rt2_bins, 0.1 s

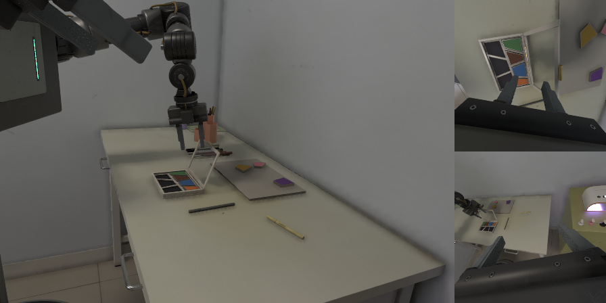R 502 -363 416, 57 60 -56, 73 -69 -1, 110. L 492 243 134, 15 6 -99, 98 10 15, 49. Camera 652 -715 420, -5 95 -30, 100 7 6

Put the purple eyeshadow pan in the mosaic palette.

0 128 128 128 128 128 128 0 139 128 137 134 124 98 142
